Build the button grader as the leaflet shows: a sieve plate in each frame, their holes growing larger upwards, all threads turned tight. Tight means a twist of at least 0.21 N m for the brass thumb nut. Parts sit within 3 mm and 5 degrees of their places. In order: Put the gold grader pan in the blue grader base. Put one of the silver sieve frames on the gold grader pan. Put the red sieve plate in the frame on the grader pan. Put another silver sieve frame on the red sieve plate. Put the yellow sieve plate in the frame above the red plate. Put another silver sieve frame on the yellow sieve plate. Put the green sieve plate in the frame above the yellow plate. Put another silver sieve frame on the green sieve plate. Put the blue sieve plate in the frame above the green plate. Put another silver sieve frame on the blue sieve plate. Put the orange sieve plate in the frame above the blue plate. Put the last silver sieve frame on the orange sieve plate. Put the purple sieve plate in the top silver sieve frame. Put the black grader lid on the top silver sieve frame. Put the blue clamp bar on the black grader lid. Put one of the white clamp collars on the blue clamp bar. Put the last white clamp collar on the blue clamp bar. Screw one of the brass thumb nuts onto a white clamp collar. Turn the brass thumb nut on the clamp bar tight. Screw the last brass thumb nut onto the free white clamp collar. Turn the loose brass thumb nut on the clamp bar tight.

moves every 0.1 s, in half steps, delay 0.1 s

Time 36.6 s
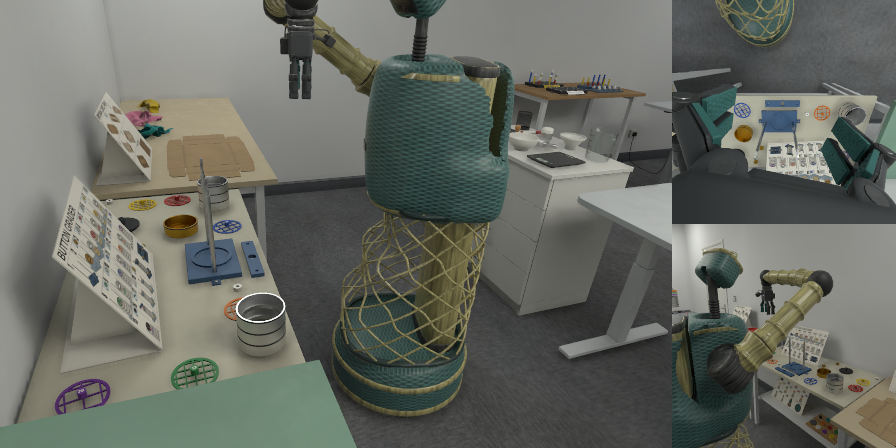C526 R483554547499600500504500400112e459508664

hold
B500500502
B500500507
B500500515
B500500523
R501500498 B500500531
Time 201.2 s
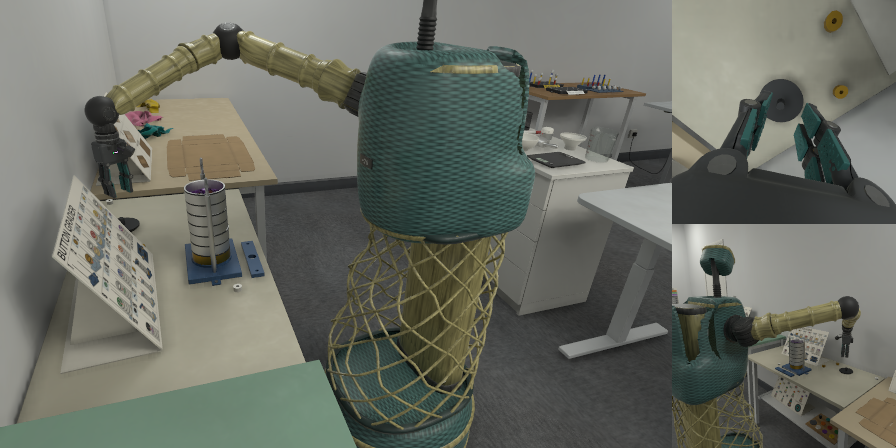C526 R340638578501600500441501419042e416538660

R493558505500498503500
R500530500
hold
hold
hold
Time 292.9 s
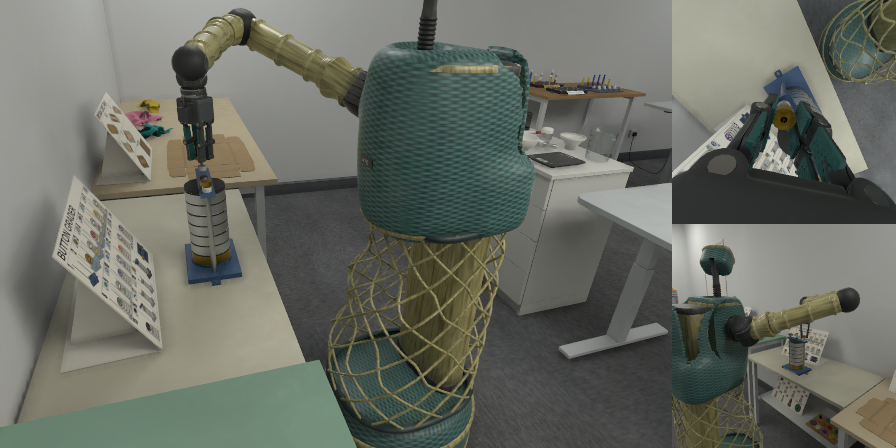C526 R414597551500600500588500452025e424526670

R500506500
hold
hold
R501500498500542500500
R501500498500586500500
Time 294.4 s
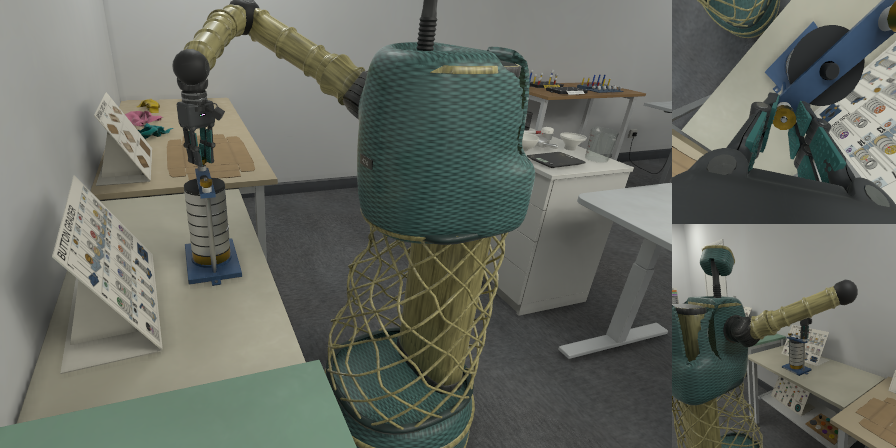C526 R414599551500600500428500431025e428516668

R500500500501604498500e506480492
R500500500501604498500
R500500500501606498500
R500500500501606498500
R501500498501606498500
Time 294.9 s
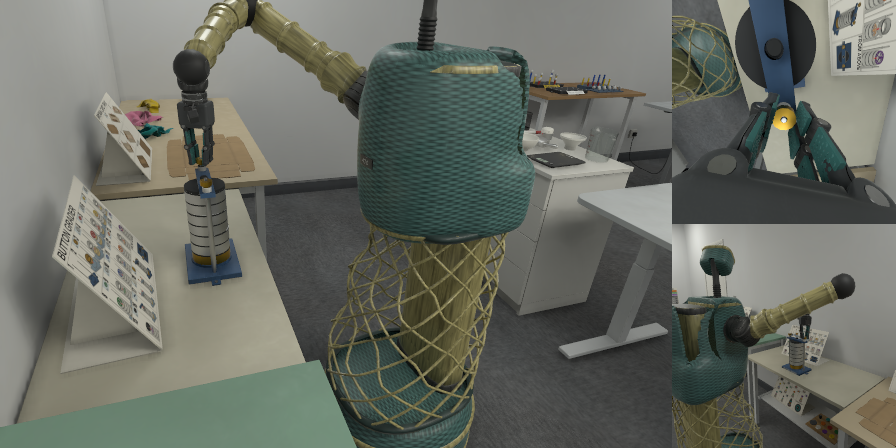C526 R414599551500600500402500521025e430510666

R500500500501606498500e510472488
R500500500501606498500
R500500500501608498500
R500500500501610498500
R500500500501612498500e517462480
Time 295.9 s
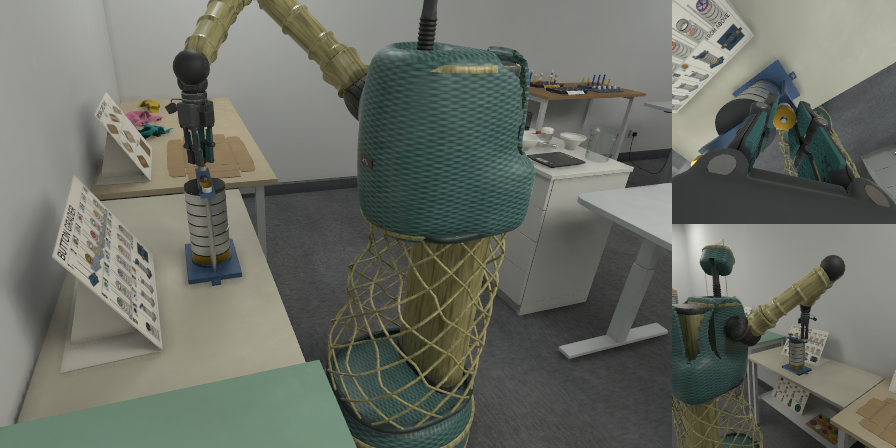C526 R414599551500600499560501580025e439489657

R500498500504612498500
R500498500504600498500
R500498500503560500500
R500498500500522500500
hold
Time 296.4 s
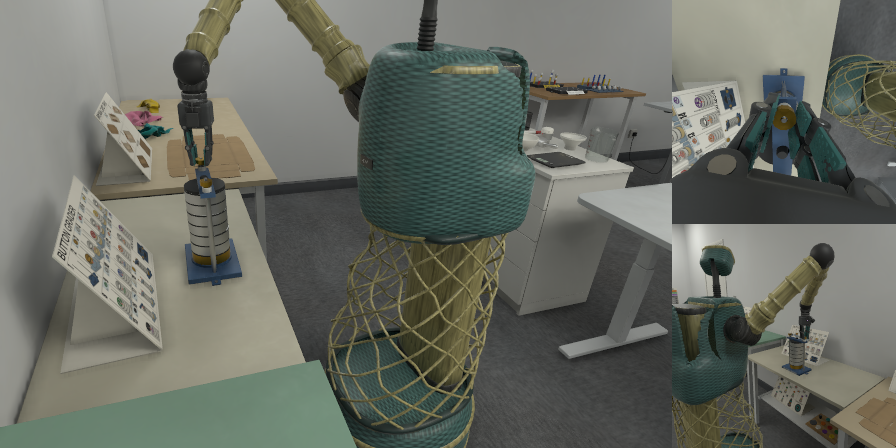C526 R414599551500600500600500505025e447477647

hold
R500498500500498500513
hold
hold
hold
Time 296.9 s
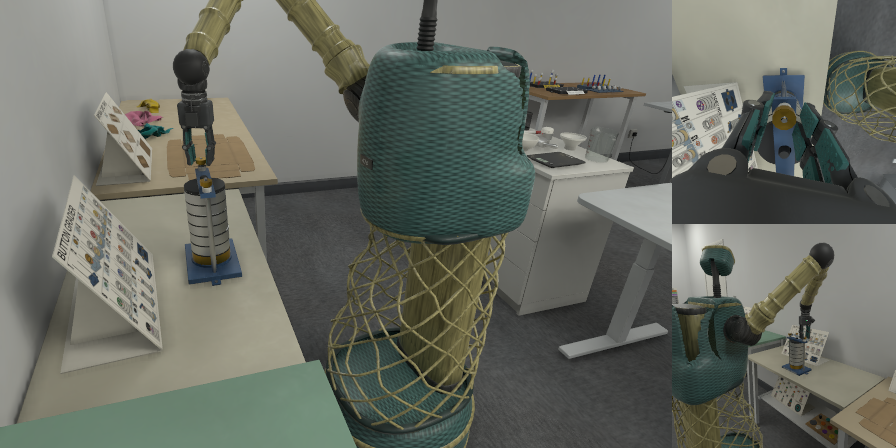C526 R414599551500600499600500503038e447477647

R500500497502490501500
R501500498500452500500
R500500500500412500500
R499500502500394500500
R500502500500390500500e465560541
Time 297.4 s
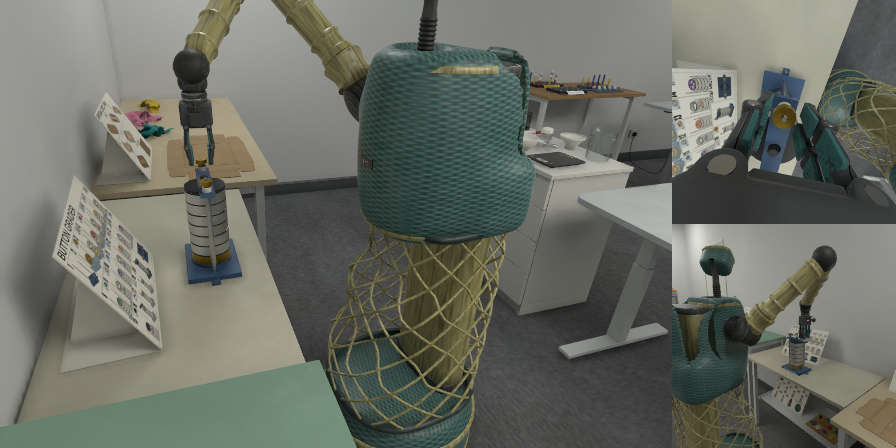C526 R414599551500600500593500536038e444481651

R501500498500390500500
R501500498498392499500
R501500498498392499500
R501502498497390500500
R501500498499390502500
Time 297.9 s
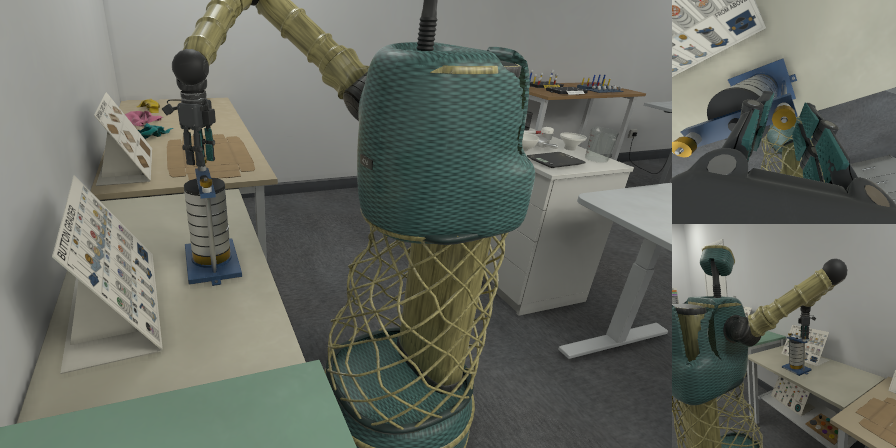C526 R414599551500600500519500598038e436495660

R502500501500392500500
R501500498500392500500
R501500498500392500500
R501500498498392499500
R500500500498392499500
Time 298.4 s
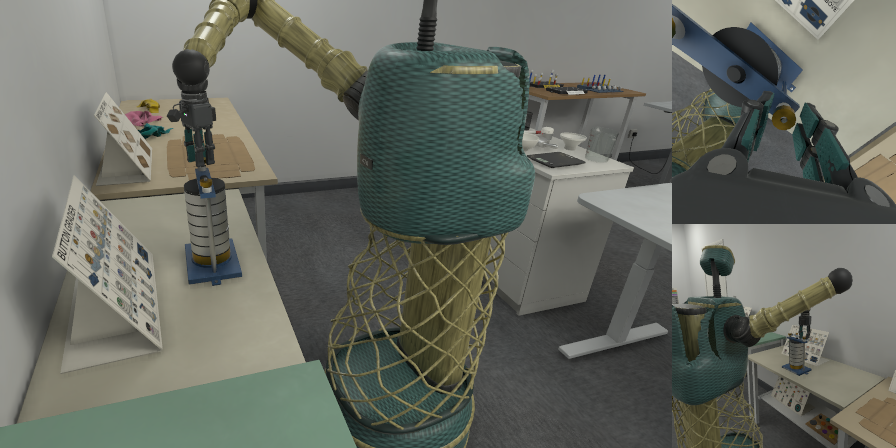C526 R414599551500600500427500568038e432505664

R500500500499392502500
R501500498499394502500
R501500498498396499500
R500500500500396500500e488530508
R500500500500396500500
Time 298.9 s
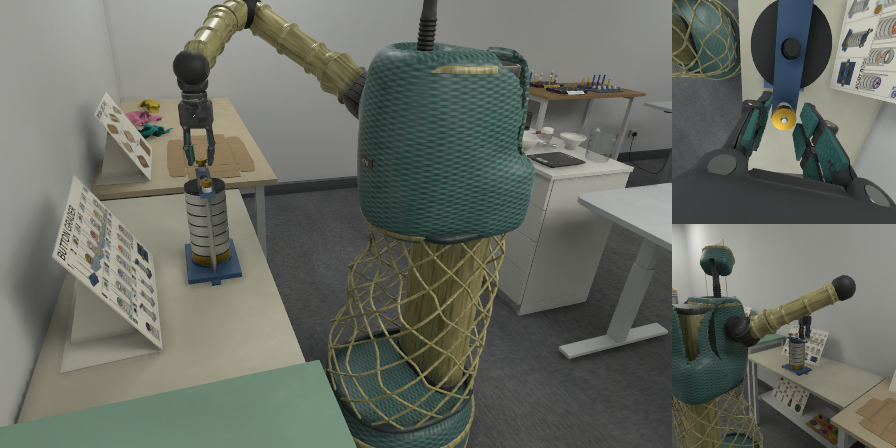C526 R414599551500600500406500467038e428515668

R501500498500396500500
R501500498500398500500
R501500498498396499500
R501500498498396499500
R500498500499396502500
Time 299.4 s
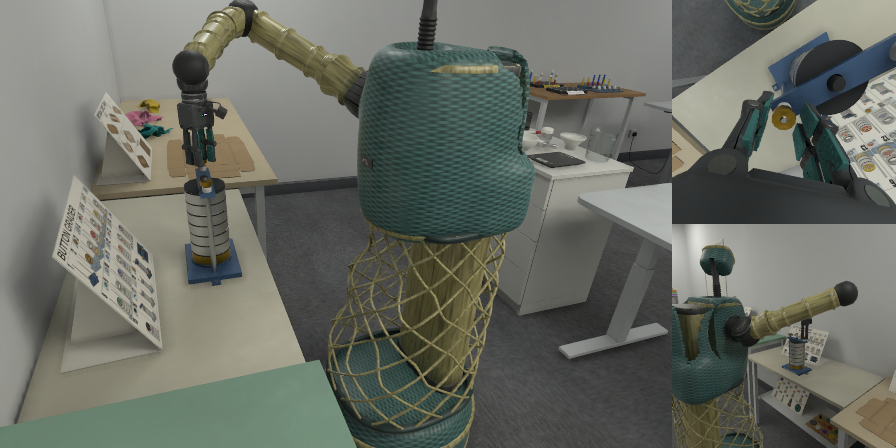C526 R414599551500600500473500404038e426520669

R501500498499396502500
R501500498500398500500e492524504
R501500498500420500500
R500500500500460500500
hold
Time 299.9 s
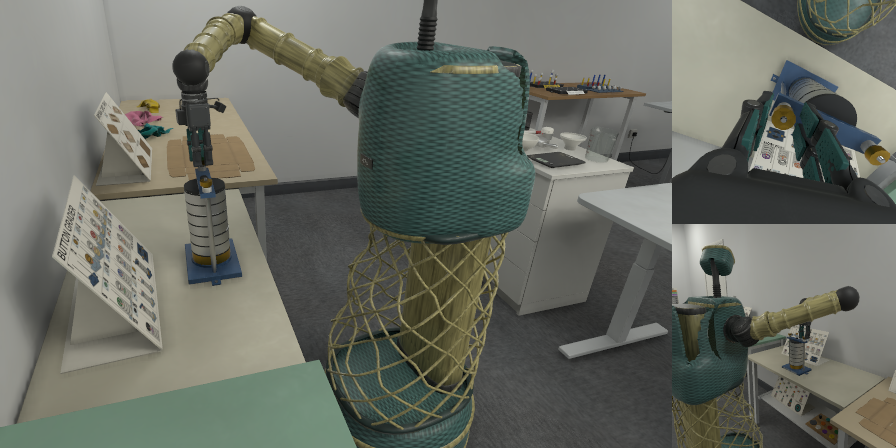C526 R414599551500600500551500414038e425525670

hold
R501500498500500500500
hold
hold
R501498498500500500462
hold
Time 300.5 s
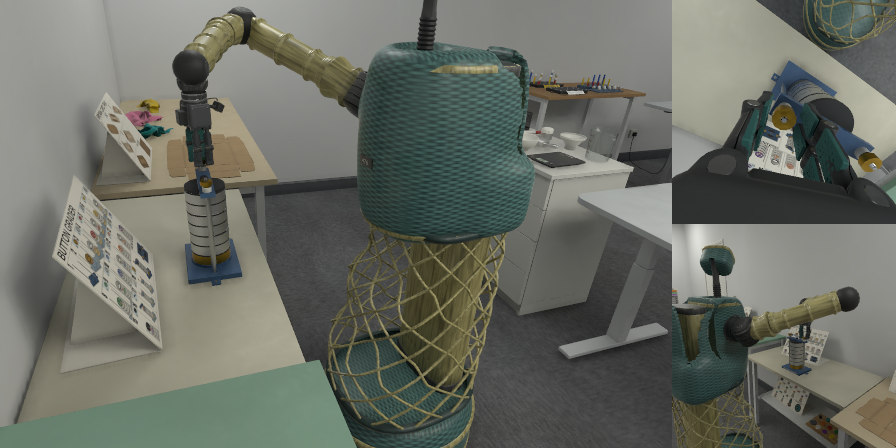C526 R414599551500600500555500416038e425525670

hold
hold
hold
hold
R501500498500524500500
R501500498500564500500
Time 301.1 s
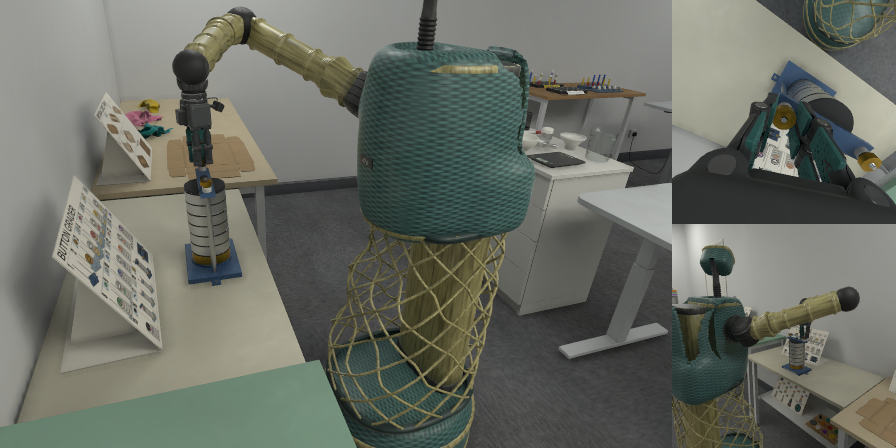C526 R414599551500600500555500416025e425525670

R501500498500594500500
R501500498501602498500
R501500498501604498500
R501500498503604500500e504484495
R501500498502604501500
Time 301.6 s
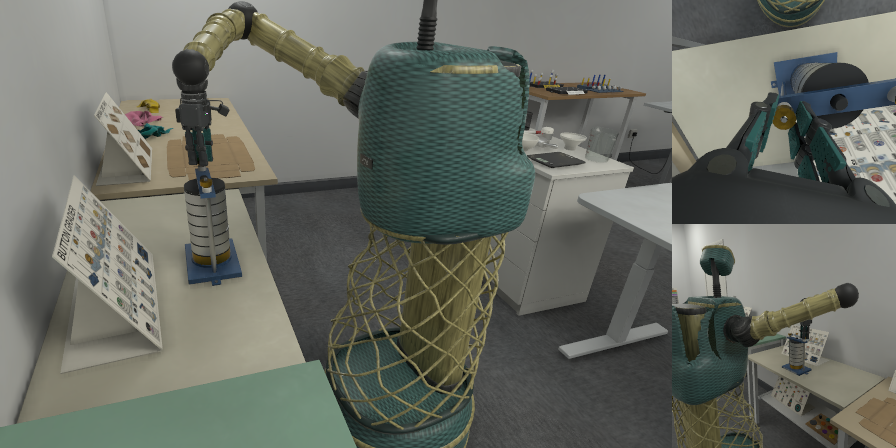C526 R414599551500600500479500402025e426520669

R501500498500604500500
R501500498501604498500
R501500498501604498500
R501500498503604500500
R501500498503604500500
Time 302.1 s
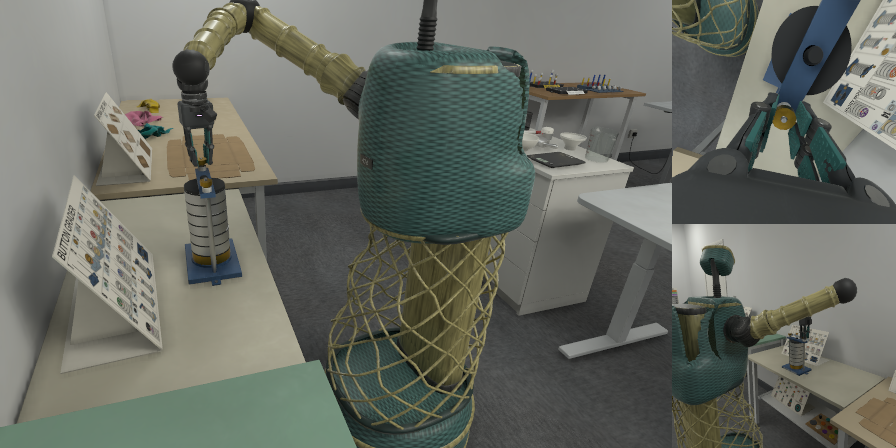C526 R414599551500600500408500461025e428515668

R501500498501604498500e508478494
R500500500500606500500
R500500500501608498500
R500500500501610498500
R500500500501610498500
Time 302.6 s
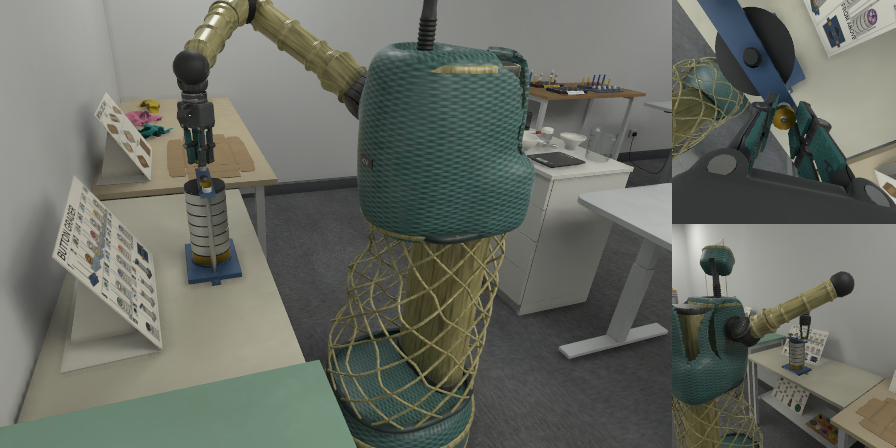C526 R414599551500600500416500554025e431507665

R500500500503608500500e512468486
R500500500503610500500
R500500500502610501500
R500500500502608501500
R500500500503608500500
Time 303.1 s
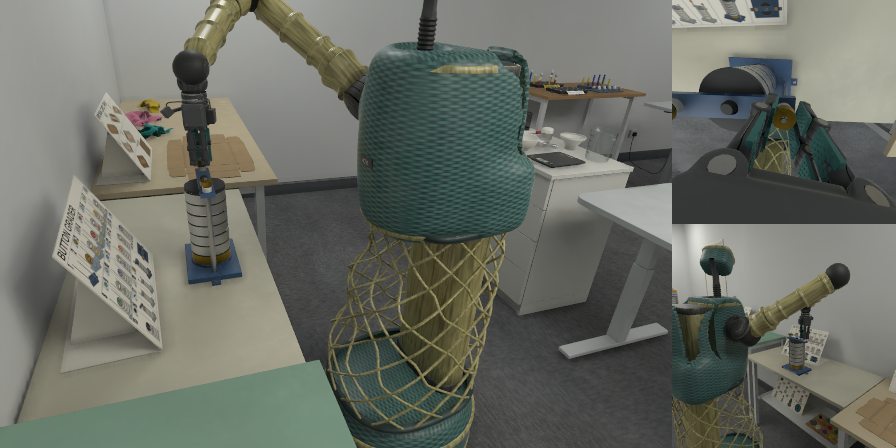C526 R414599551500600499512501599025e436496660

R500500500503608500500
R500500500503610500500e523454470
R500500500503610500500
R500500500503610500500
R500498500503604500500
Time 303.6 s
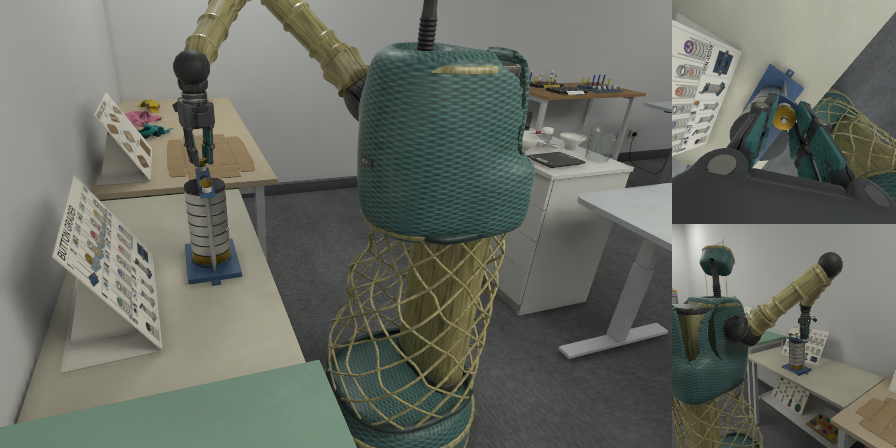C526 R414600551500600499586501551025e441486654

R500498500501568498500
R500498500501526498500
hold
hold
R500498500500500500513
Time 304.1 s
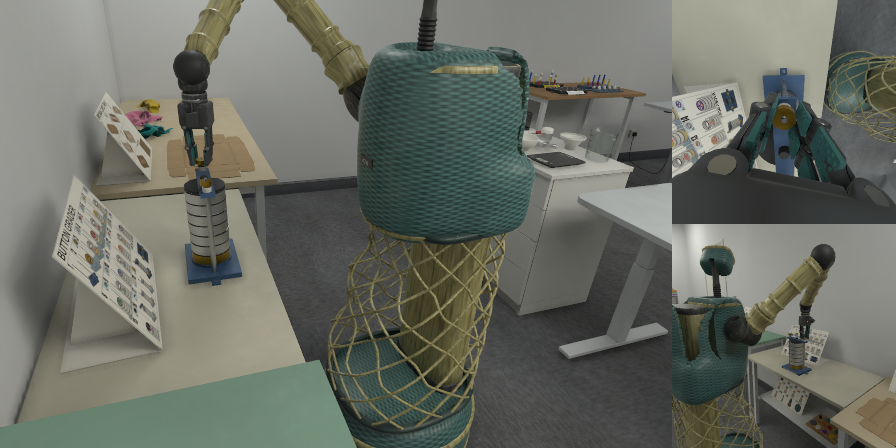C526 R414600551500600500600500503025e446478648

hold
hold
hold
R498500499501494498500
R500500500500460500500
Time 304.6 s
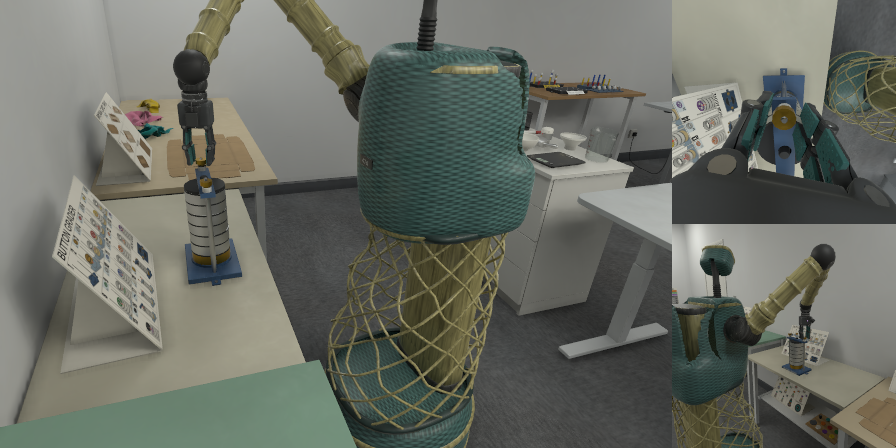C526 R414599551500600499600500503038e446478648

R501500498500418500500
R503502500500396500500
R500502500500392500500
R501500498500392500500
R501498498499392502500
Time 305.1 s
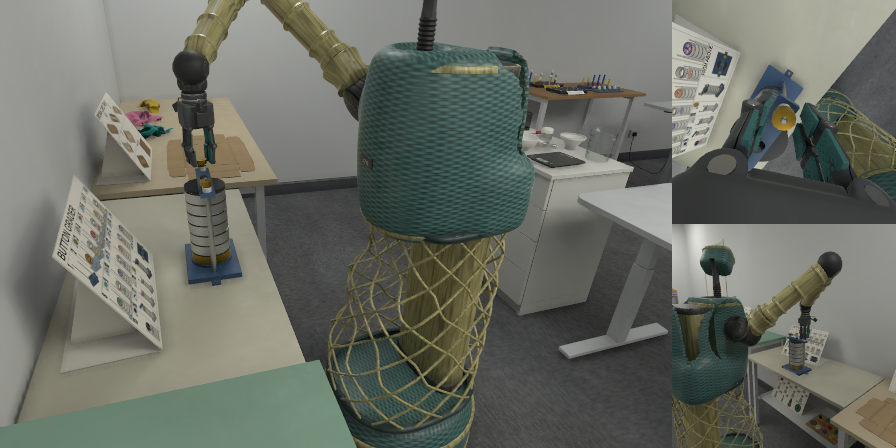C526 R414600551500600500574500567038e440488655

R501500498498394499500e474552531
R500502500498392499500
R500502500500392500500
R501500498499392502500
R503500497498392499500
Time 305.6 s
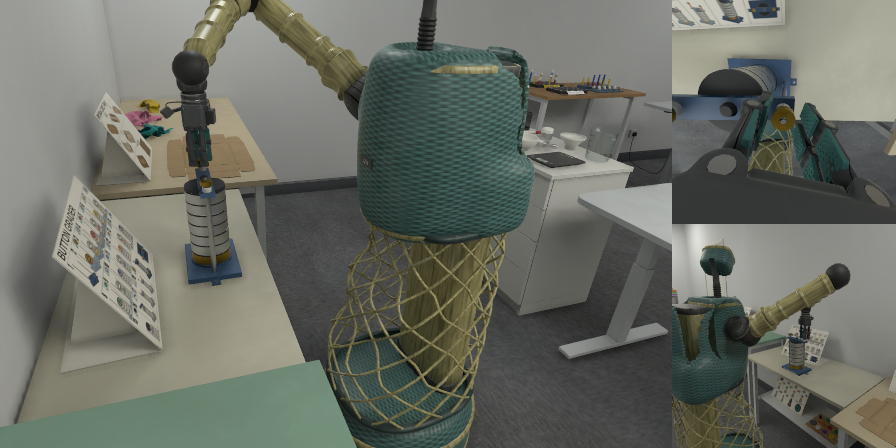C526 R414600551500600500474500597038e433502663

R501500498500392500500
R500500500500392500500
R500500500498392499500
R501500498498392499500
R501500498497392500500
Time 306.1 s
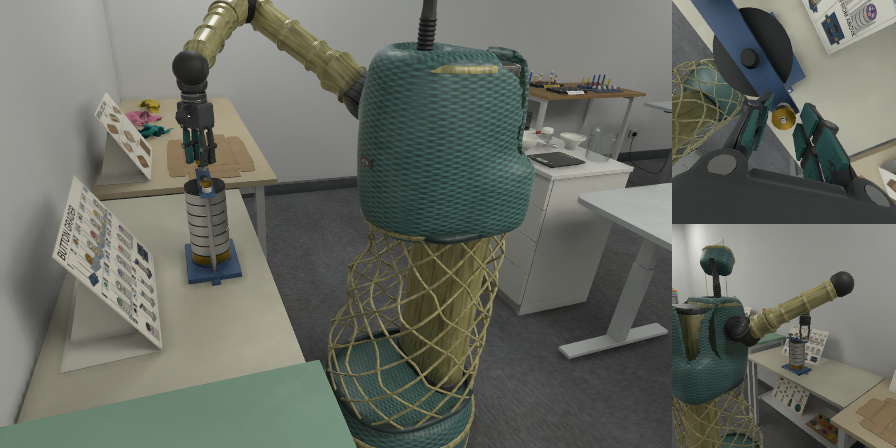C526 R414599551500600500405500530038e430510666

R501500498499392502500
R502500501500392500500
R501500498500392500500e488530508
R501500498498392499500
R500500500500394500500
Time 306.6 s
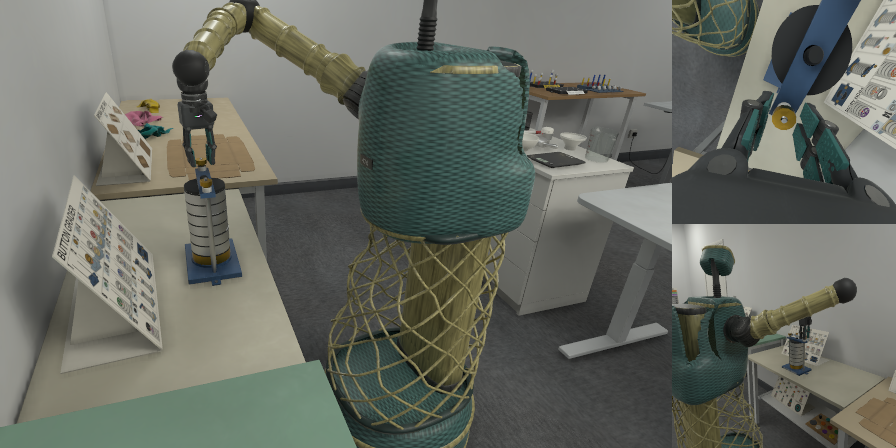C526 R414600551500600500423500436038e427518668

R500500500499398502500
R501498498499398502500
R501500498500396500500
R501500498500396500500
R500500500498398499500
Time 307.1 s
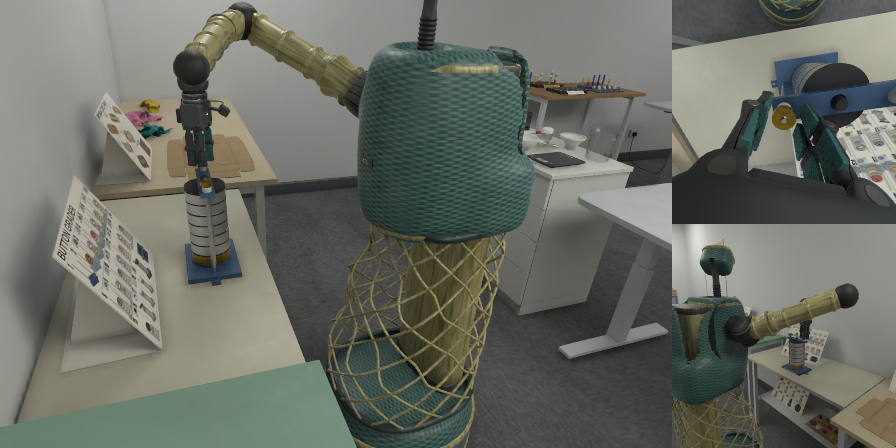C526 R414600551500600500509500400038e425522669

R500500500500424500500
R501500498500466500500
R501498498500492500500
R501498498
R501500498500500500462
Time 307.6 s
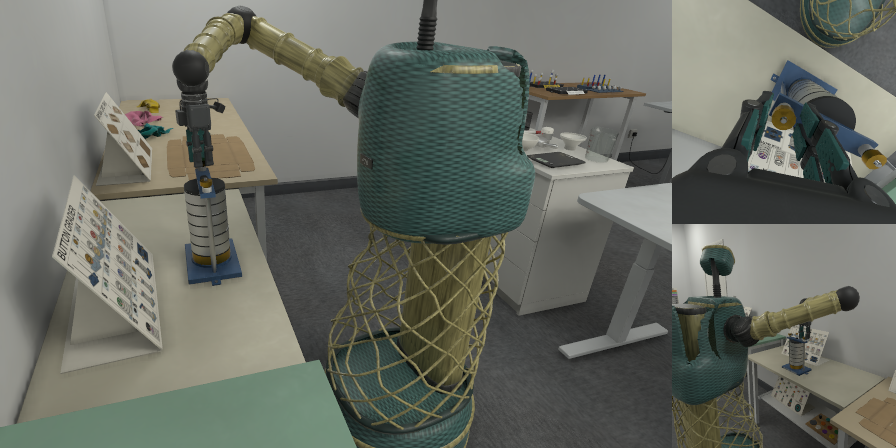C526 R414599551500600500550500414038e425524670

hold
hold
hold
hold
R501498498500526500500e500502500
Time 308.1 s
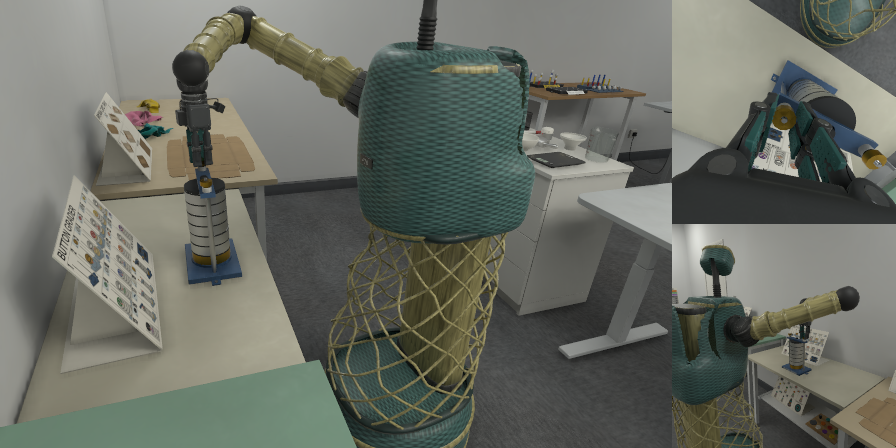C526 R414600551500600500550500414026e425524670

R501498498500568500500
R501498498500594500500
R501500498502602501500
R501498498503602500500
R501498498501602498500
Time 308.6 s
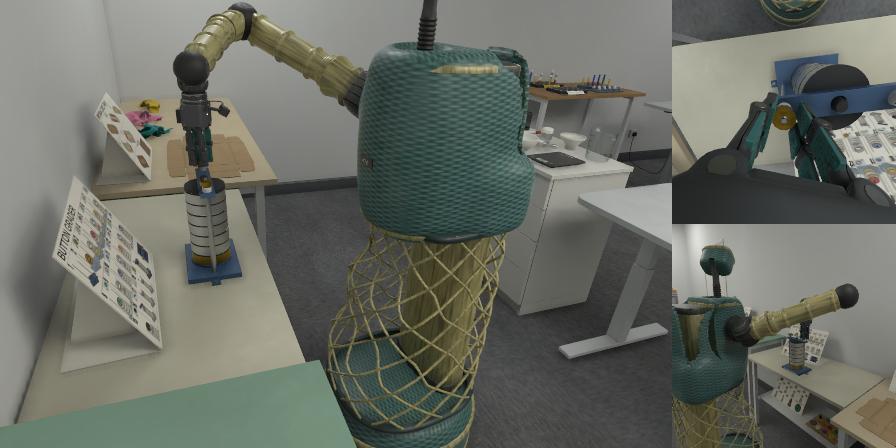C526 R414600551499600500483500402026e426521669

R501498498501604498500e504486498
R501498498500606500500
R501498498500608500500
R501498498503608500500
R501498498503608500500
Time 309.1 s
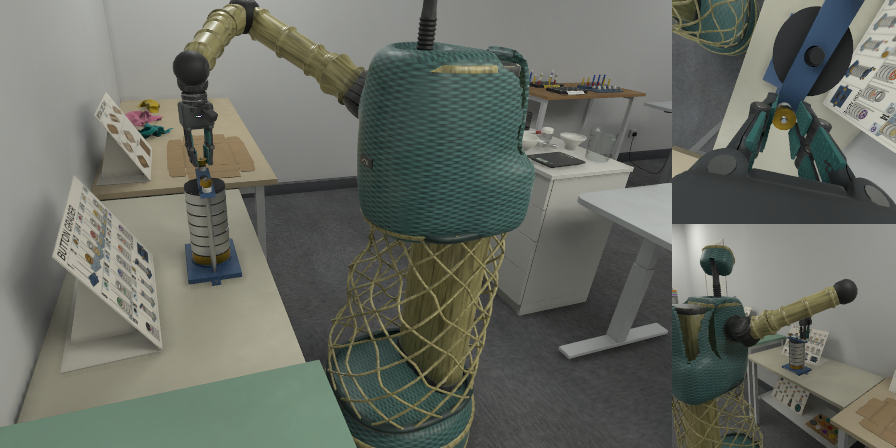C526 R414600551500600500409500459026e428516668

R501498498501608498500
R500498500500608500500
R500498500500608500500e509476492
R500498500501608498500
R500498500501608498500
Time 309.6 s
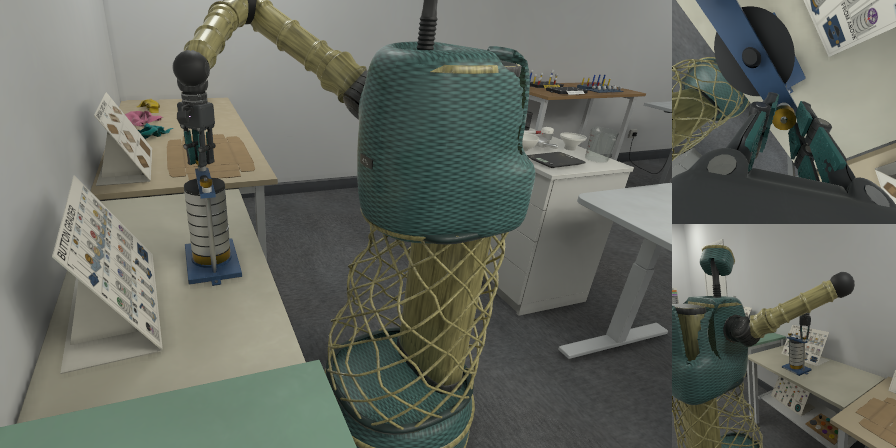C526 R414600551500600500422500563026e431507665

R500498500503608500500
R500498500502608501500e514468486
R500498500502608501500
R500498500503608500500
R500498500503608500500
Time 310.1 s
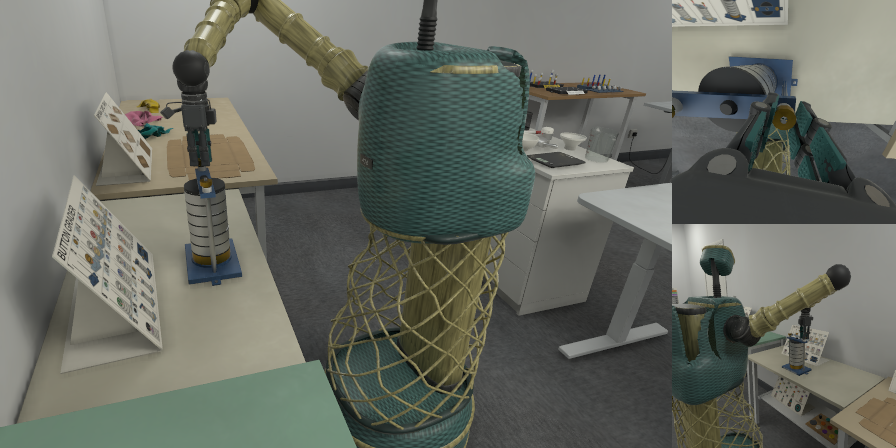C526 R414600551500600499501501600026e434500662

R500498500503608500500
R500498500503608500500
R500498500503608500500e523452467
R500498500503608500500
R500498500503608500500
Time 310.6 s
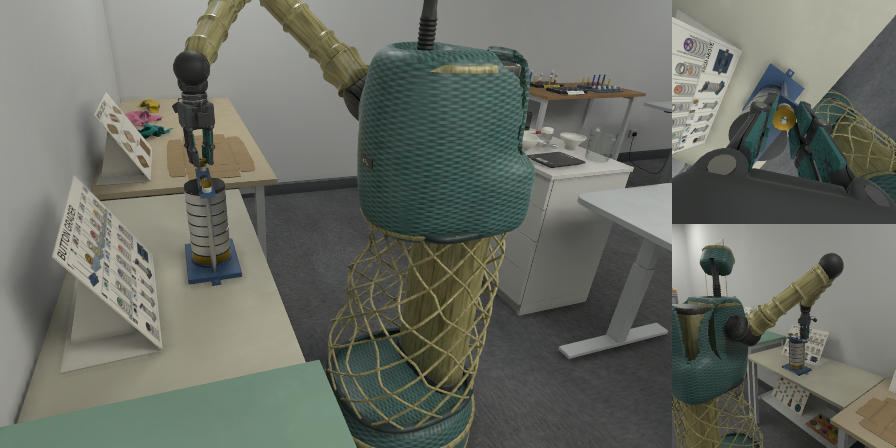C526 R414600551500600499585501553025e440488656

R500498500503592500500
R500498500503550500500
R500498500501516498500
hold
hold
